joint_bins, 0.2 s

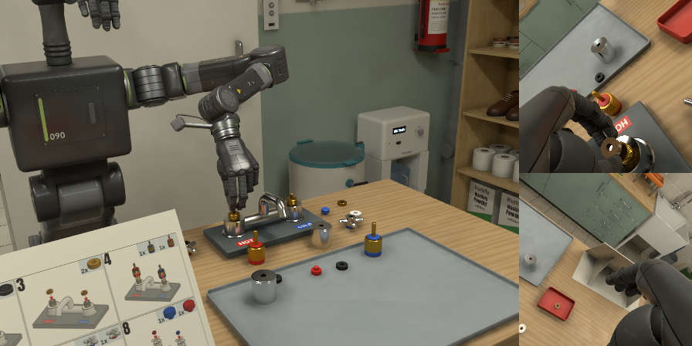R joints 139 3 -75 64 -90 107 -118, 435 39 1341, 0 0 -100, 100 0 0, 96, tips 15 -12 123, 21 106 124, 4 106 125, -13 107 122, -28 104 102. L joints 114 65 -114 123 62 -61 63, 467 258 943, 0 0 -100, -100 7 0, 16, tips 15 -31 124, 23 -62 125, 7 -62 125, -10 -40 62, -21 -40 56. Torso joints 260. Camera 1453 -177 1402, -84 43 -34, 46 88 -4

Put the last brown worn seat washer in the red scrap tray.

128 128 128 128 128 128 128 255 128 128 128 128 128 128 128 128 128 128 128 128 128 128 128 129 128 129 128 130 127 127 5 128 128 128 128 128 128 128 128 128 128 128 127 128 129 127 128
